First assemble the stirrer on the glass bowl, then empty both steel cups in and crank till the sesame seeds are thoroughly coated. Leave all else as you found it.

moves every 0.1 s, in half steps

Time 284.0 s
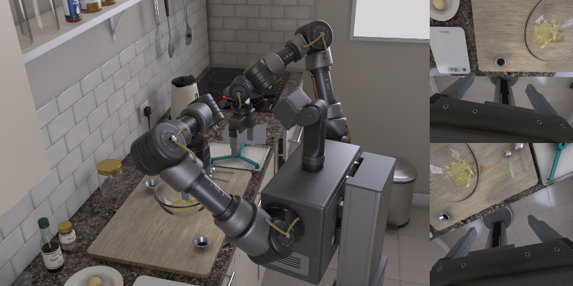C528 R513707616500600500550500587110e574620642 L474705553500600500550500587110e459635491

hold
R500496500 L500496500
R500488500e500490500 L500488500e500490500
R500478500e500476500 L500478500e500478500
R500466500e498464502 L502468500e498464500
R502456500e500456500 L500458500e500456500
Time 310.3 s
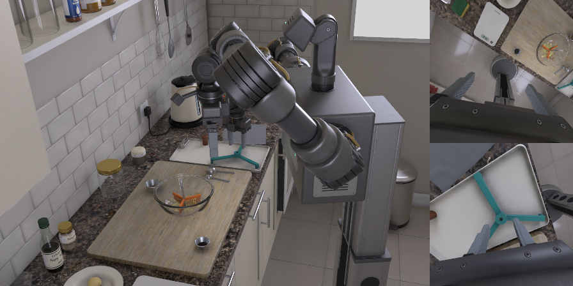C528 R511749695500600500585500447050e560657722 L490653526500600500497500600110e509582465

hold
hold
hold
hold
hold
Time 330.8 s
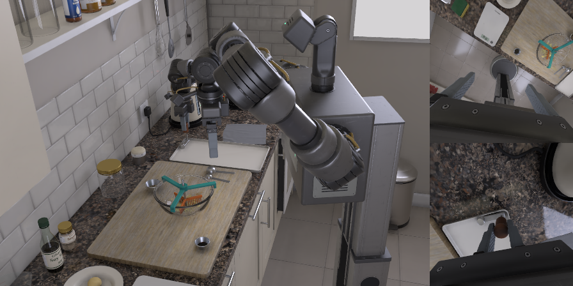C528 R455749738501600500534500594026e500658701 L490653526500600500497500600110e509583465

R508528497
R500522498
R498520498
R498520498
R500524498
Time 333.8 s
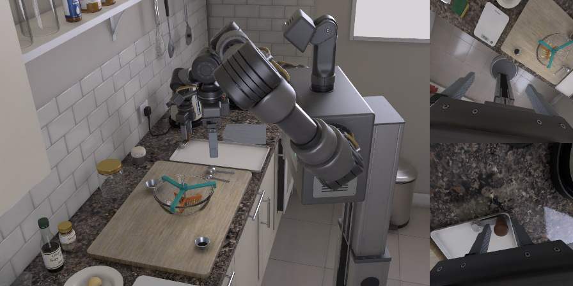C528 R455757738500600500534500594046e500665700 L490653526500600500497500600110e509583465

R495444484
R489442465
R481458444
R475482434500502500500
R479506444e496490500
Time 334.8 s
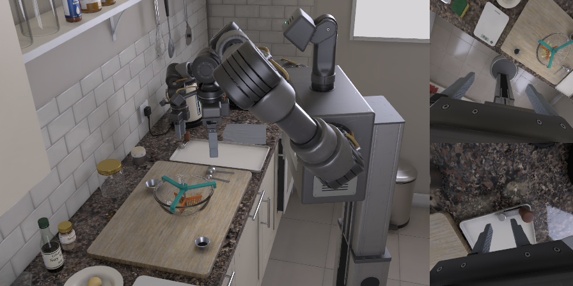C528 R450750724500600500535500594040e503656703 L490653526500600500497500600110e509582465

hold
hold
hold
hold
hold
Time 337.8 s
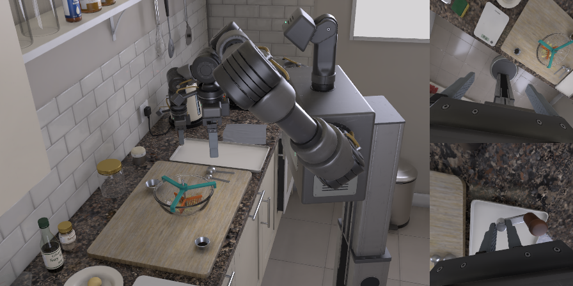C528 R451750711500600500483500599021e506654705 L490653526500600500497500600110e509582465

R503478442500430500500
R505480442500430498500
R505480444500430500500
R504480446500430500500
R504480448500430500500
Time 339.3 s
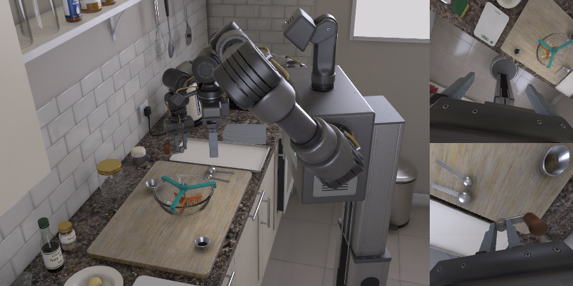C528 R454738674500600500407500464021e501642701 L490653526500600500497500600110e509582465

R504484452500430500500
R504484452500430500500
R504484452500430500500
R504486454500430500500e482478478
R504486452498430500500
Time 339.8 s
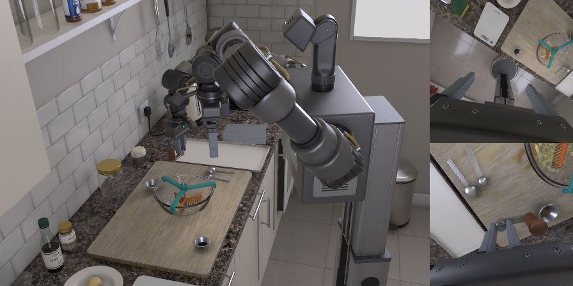C528 R455734662500600500445500417021e497638697 L490653526500600500497500600110e509582465

R504484452500430500500
R504484450500430500500
R504484452500430500500
R504484452498430500500
R504486450498430500500
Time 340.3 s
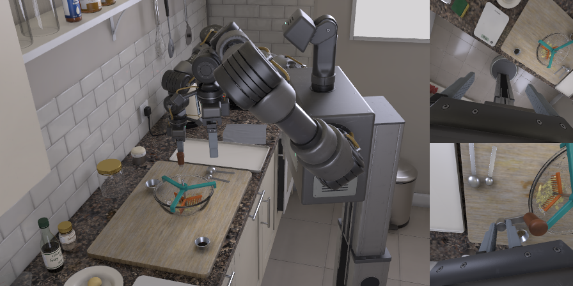C528 R456731650500600500502500400021e492634691 L490653526500600500497500600110e509583465

R504486450500430500500e477478466
R504486450500430500500
R504484448500430500500
R504484448500432500500
R504482448500432500500
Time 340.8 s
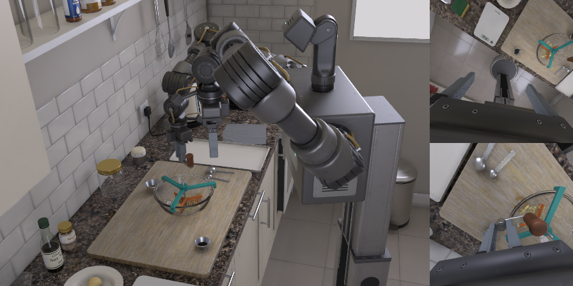C528 R457727637500600500559500419021e487630683 L490653526500600500497500600110e509583465

R504484446500430500500
R505484444500430500500e478476456
R505484442500430500500e478474452
R505482442500430500500
R505482440500428500500
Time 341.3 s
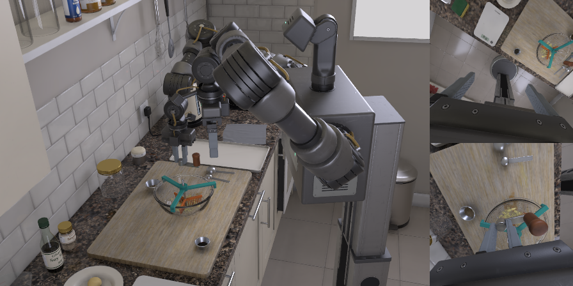C528 R458723622500600500596500473021e481624672 L490653526500600500497500600110e509582465

R505480436500430498500
R505480434500432498500
R505482440500440500500
R504486452498452500500
R502492472498472500500
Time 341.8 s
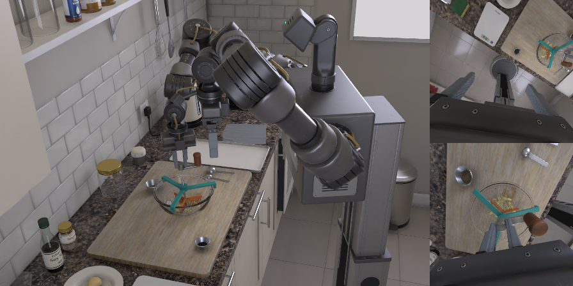C528 R459719608500600500597500524021e477620660 L490653525500600500497500600110e509582465

R501496490
hold
hold
hold
hold
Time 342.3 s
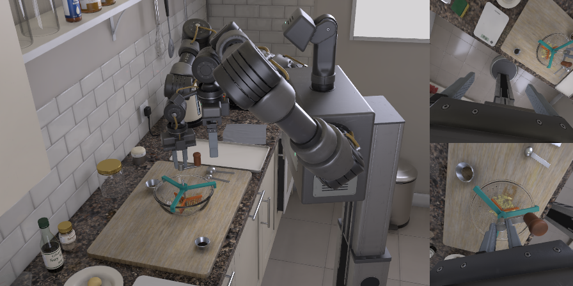C528 R459718608500600499597500525021e477620659 L490653526500600500497500600110e509582465

hold
hold
hold
hold
hold
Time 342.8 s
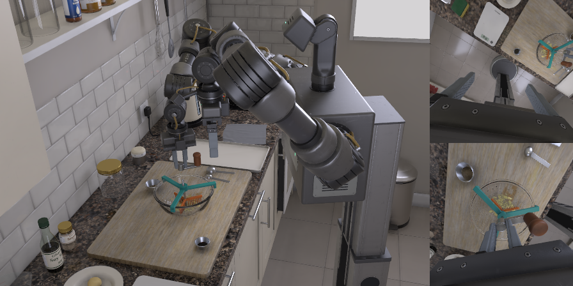C528 R459718608500600499597500525021e477620659 L490653526500600500497500600110e509582465

hold
hold
hold
hold
hold
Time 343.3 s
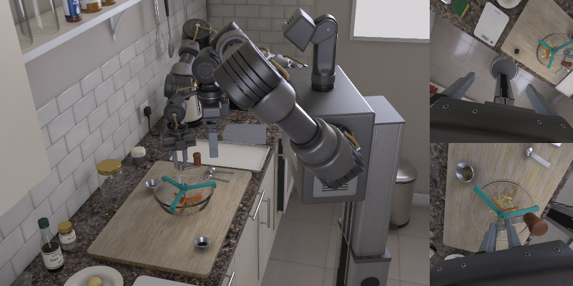C528 R459718608500600500597500525021e477620659 L490653526500600500497500600110e509582465

hold
hold
hold
hold
hold
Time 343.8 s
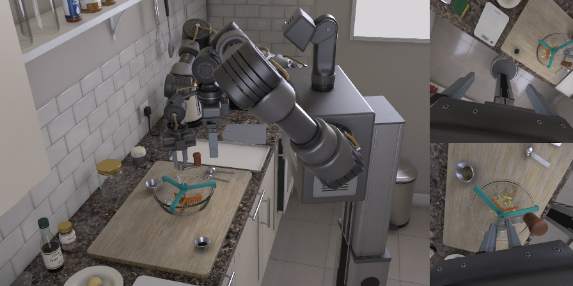C528 R459718608500600500597500525021e477620659 L490653526500600500497500600110e509582465

hold
hold
hold
hold
hold
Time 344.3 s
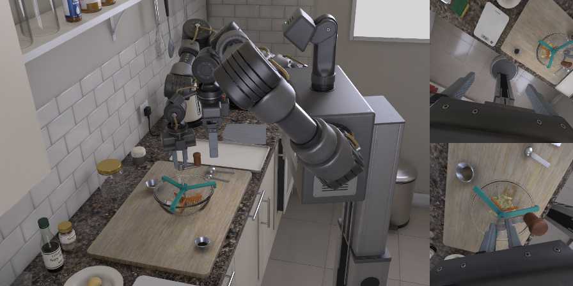C528 R459718608500600500597500525021e477620659 L490653526500600500497500600110e509582465

hold
hold
hold
hold
hold
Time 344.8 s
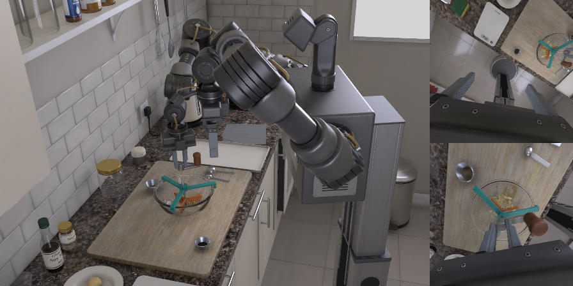C528 R459718608500600499597500525021e477620659 L490653526500600500497500600110e509582465

hold
hold
hold
hold
hold
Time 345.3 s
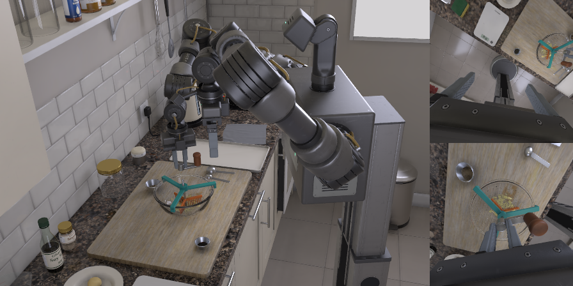C528 R459718608500600499597500525021e477620659 L490653526500600500497500600110e509582465

hold
hold
hold
hold
hold
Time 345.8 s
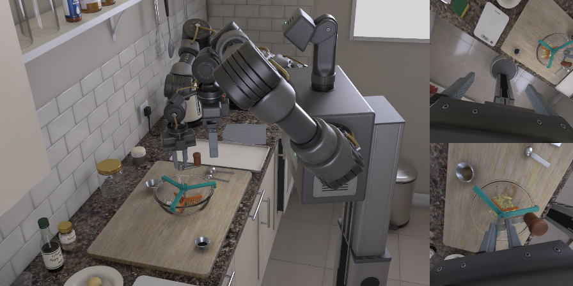C528 R459718608500600499597500525021e477620659 L490653526500600500497500600110e509582465

hold
hold
hold
hold
hold
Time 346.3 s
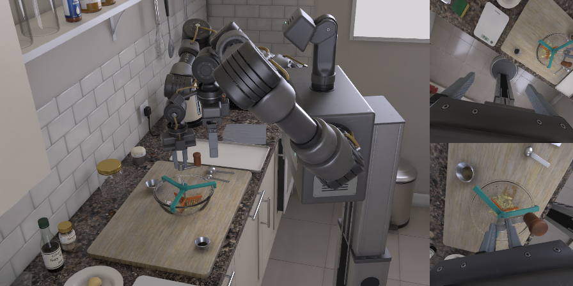C528 R459718608500600499597500525021e477620659 L490653526500600500497500600110e509582465

hold
hold
hold
hold
hold
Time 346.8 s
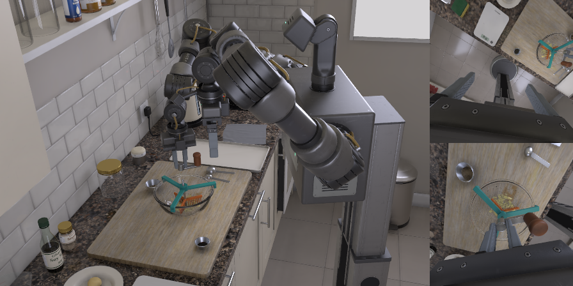C528 R459718608500600499597500525021e477620659 L490653526500600500497500600110e509582465

hold
hold
hold
hold
hold
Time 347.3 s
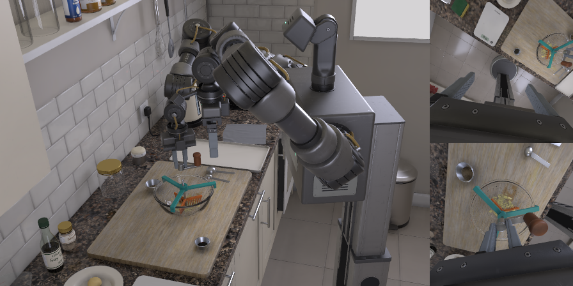C528 R459718608500600499597500525021e477620659 L490653526500600500497500600110e509582465

hold
hold
hold
hold
hold
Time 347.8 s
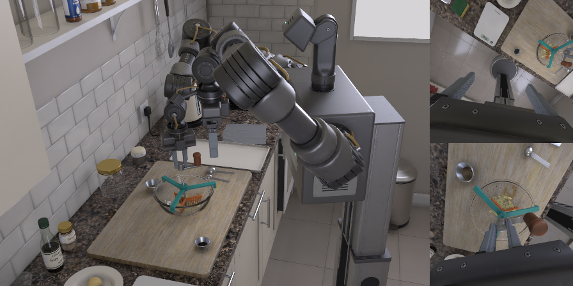C528 R459718608500600499597500525021e477620659 L490653526500600500497500600110e509582465

hold
hold
hold
hold
hold
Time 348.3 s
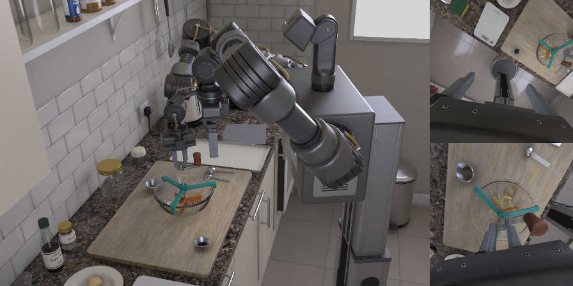C528 R459718608500600499597500525021e477620659 L490653526500600500497500600110e509582465

hold
hold
hold
hold
hold
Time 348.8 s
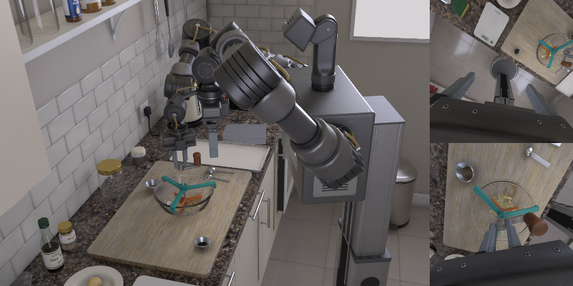C528 R459718608500600499597500525021e477620659 L490653526500600500497500600110e509582465

hold
hold
hold
hold
hold
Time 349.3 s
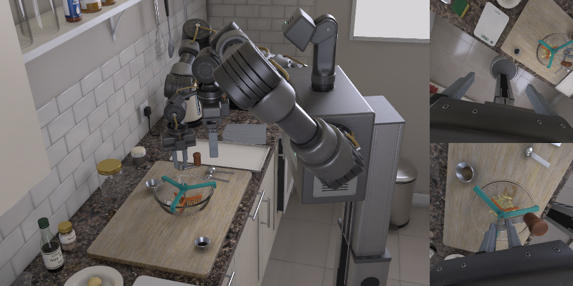C528 R459718608500600499597500525021e477620659 L490653526500600500497500600110e509582465

hold
R503518488
R506536478e484518473
R506542480
R503534490
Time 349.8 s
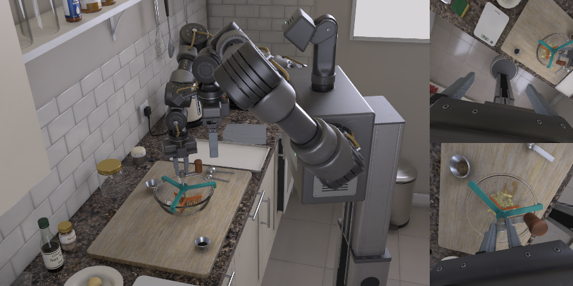C528 R460725604500600500597500525021e475623656 L490653526500600500497500600110e509582465

R500528498
R502524502
R500520502
R500520500
R500520498
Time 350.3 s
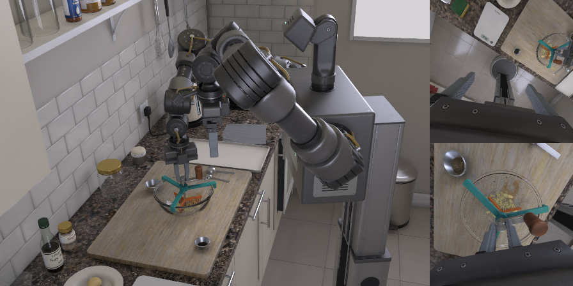C528 R460730605501600499597500525021e473627655 L490653526500600500497500600110e509582465

R500520498
R500526500
R500532502
hold
hold
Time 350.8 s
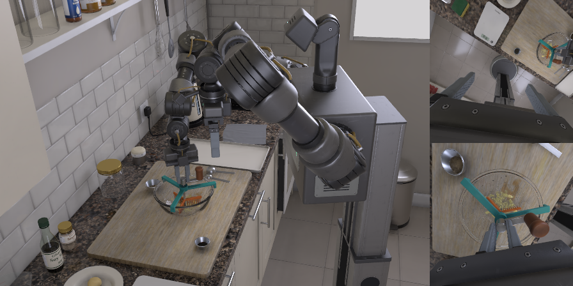C528 R460732604500600500597500525021e472629654 L491653525500600500497500600110e509582465

R498518502500500500500
R498512502
R498504502
R498498502500500500519
R498496502
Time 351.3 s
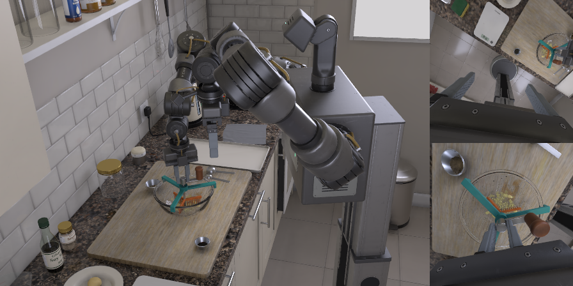C528 R460731604501600500597499525030e472629654 L490653526500600500497500600110e509583465

hold
R502496500
hold
R500498500
hold
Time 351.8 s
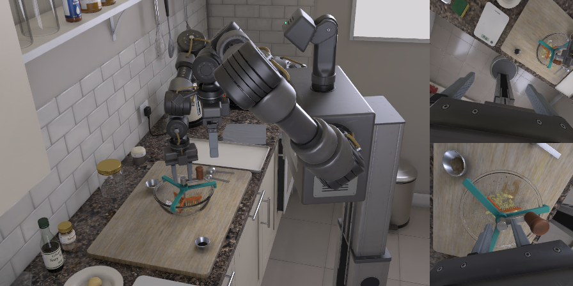C528 R460731604500600500597500525040e472628654 L490653526500600500497500600110e509582465

hold
hold
hold
hold
hold
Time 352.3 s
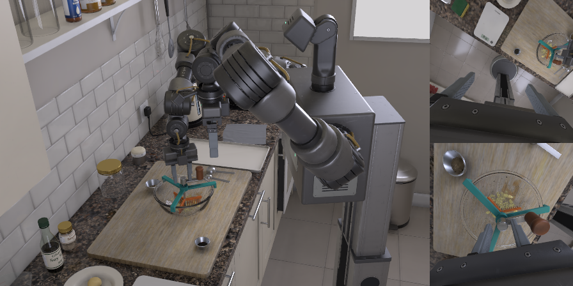C528 R460731604500600500597500525040e472628654 L490653526500600500497500600110e509582465

hold
hold
hold
hold
hold
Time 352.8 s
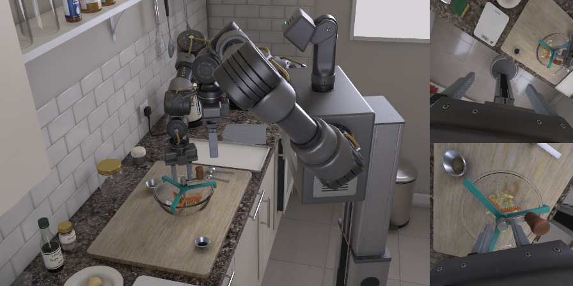C528 R460731604500600500597500525040e472628654 L490653526500600500497500600110e509582465

hold
hold
hold
hold
hold
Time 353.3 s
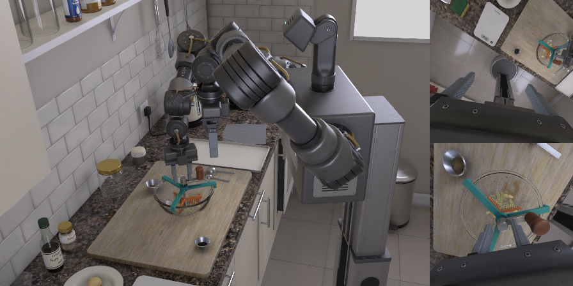C528 R460731604500600500597500525040e472628654 L490653526500600500497500600110e509582465

hold
hold
hold
hold
hold
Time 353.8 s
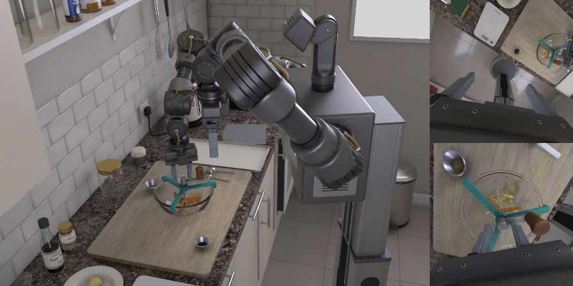C528 R460731604500600500597500525040e472628654 L490653526500600500497500600110e509582465

hold
hold
hold
hold
hold
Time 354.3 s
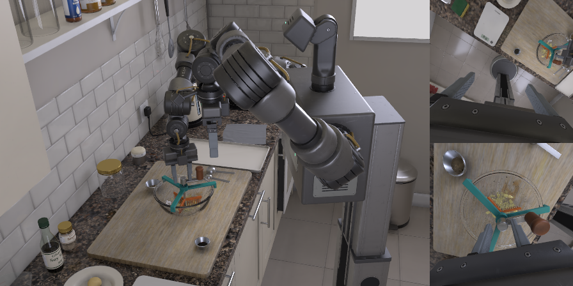C528 R460731604500600500597500525040e472628654 L490653526500600500497500600110e509582465

hold
hold
hold
hold
hold
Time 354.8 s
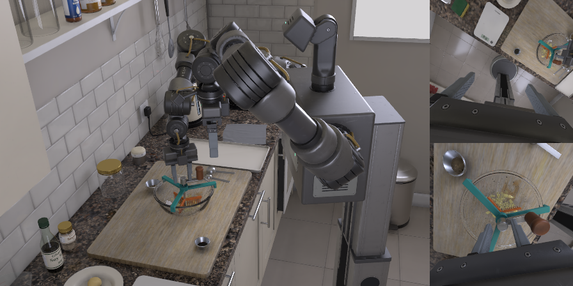C528 R460731604500600500597500525040e472628654 L490653526500600500497500600110e509582465

hold
hold
hold
hold
hold
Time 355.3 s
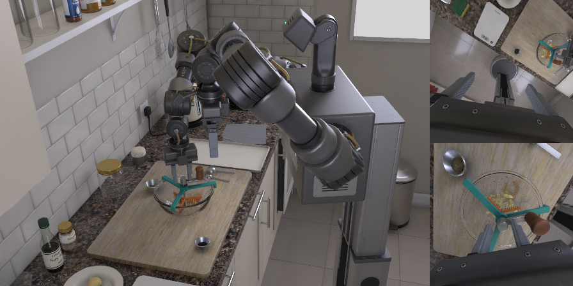C528 R460731604500600500597500525040e472628654 L490653526500600500497500600110e509582465

hold
hold
hold
hold
hold
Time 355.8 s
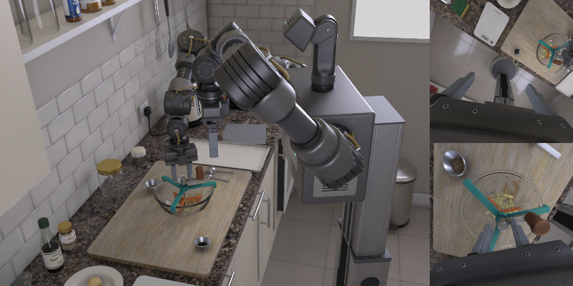C528 R460731604500600500597500525040e472628654 L490653526500600500497500600110e509582465

hold
hold
R500474500 L530500500e523486492
R500448498500502500534 L562500501e537480485
R502434494498516500500 L580498501e536484481
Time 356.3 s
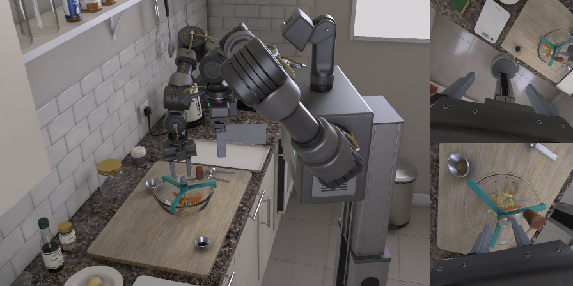C528 R459725604500600500597500524049e474625655 L497653526500600500497500600110e513580464

R507440489494536500500 L576498500e523492484
R506464478492562499500 L546498500
R502492470490582499500 L516502501
R501510468488592501500e494518501
R498512470488596505500e494516501
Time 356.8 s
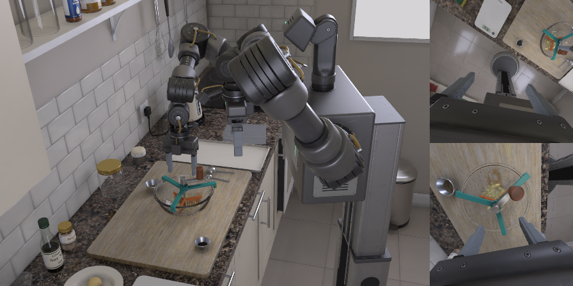C528 R461719599498600493596500471074e475623657 L505653526500600500497500600110e516579461

R500510472489596507500e492516495
R504510472489594507500e491514485
R504508474491594509500 L504498498
R502510478493594511500
R498512480495596512500
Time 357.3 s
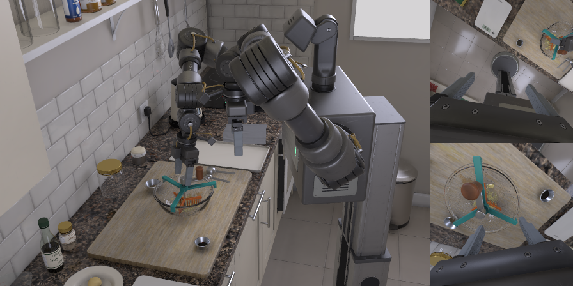C528 R461722592483598493537500407074e472626652 L505653526500600500497500600110e516579461

R497512482495596512500
R499510482499596512500e485494414
R503510484501596512500e490488401
R503510484503596512500e499474388
R503510486505596512500e505478388
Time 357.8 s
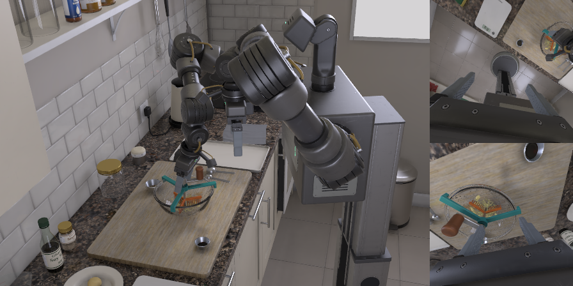C528 R461725588474596512458500409074e470624631 L505653526500600500497500600110e516579461

R505508486507596513500e511480387
R507510487509596511500e513492397
R507510487509594509500e516496405
R509510487509596507500e513510421
R511510487512596505500e505528438
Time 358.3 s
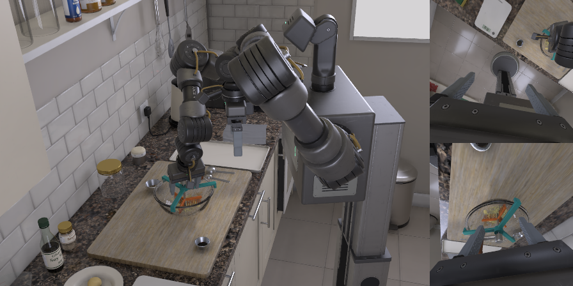C528 R463727585488592537405500470074e473622606 L505653526500600500497500600110e516579461

R513512485512596501500e507530444
R514512481512594499500e504536452
R514512479512594499500e501540464
R516512477510594497500e498540474
R516514475510596495500e495542486
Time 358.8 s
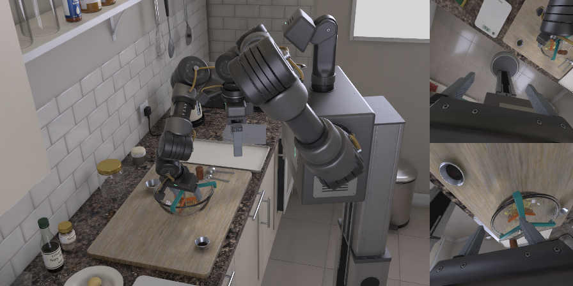C528 R466730579524587542413500550074e473631595 L505653526500600500497500600110e516579461

R516512471509594493500e492540495
R517514469509592491500e487544511
R513514467507588491500e481540531
R511514469505582490500e480538543
R508512473503566492500
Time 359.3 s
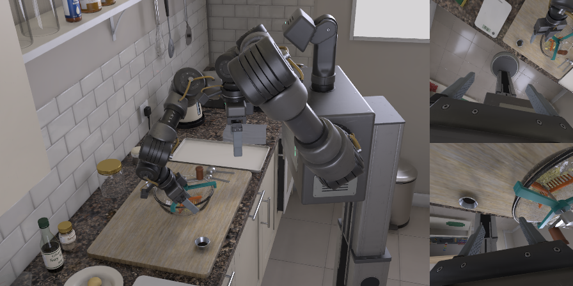C528 R470734571555582517471500596074e470641599 L505653526500600500497500600110e516579461

R508508479500548494500
R505504488500526498500
hold
R500500498500502500500
R500500498
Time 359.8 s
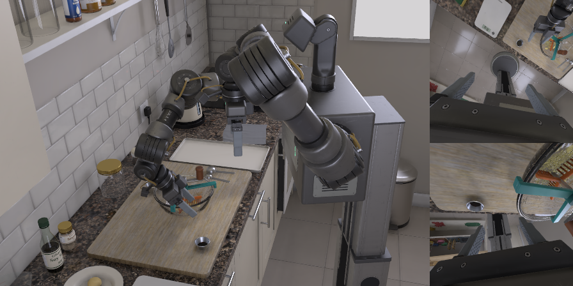C528 R470734569558581508487500599074e468645605 L505653526500600500497500600110e516579461

hold
B500500502
B500500513
B500500531
B500500546
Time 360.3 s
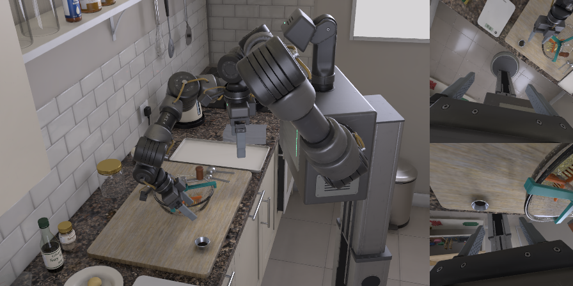C528 R470735563558581511482500598074e466646601 L507653523500600500491500600110e520579459

B500500552
R502500494 L503500492 B500500546
B500500531
hold
R497500510498500500500 L497498512
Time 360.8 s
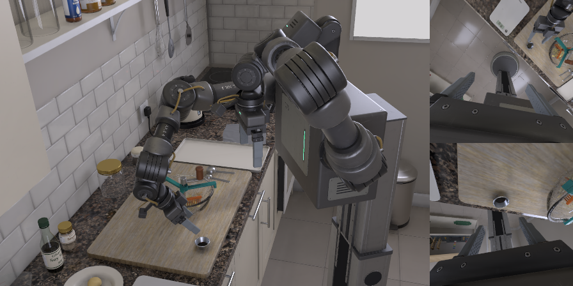C528 R471734549556581518470499595074e462646584 L513653512500600500479500598110e535579451

hold
hold
hold
hold
hold
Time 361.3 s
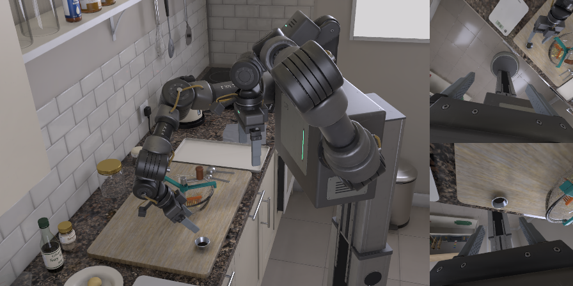C528 R471734550556581518470500595074e462646585 L512653513500600500480500598110e534579452

hold
hold
hold
hold
hold
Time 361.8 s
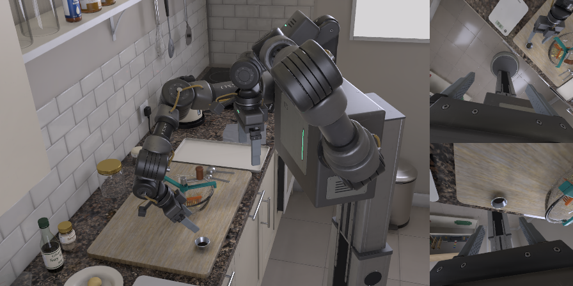C528 R471735550556581518470500595074e462646585 L512653514500600500480500598110e534579452

hold
hold
hold
hold
hold
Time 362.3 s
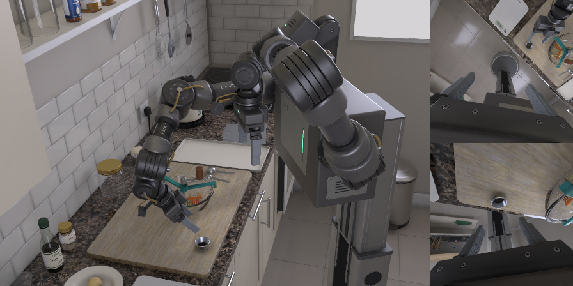C528 R471735550556581517470500595074e462646585 L512653514500600500480500598110e535579452

hold
hold
hold
hold
hold
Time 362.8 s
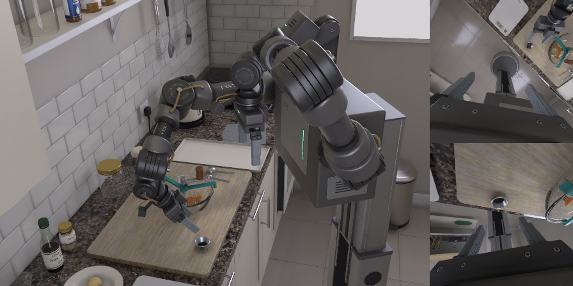C528 R471735550556581518470500595074e462646585 L512653514500600500480500598110e535579452

hold
hold
hold
hold
hold
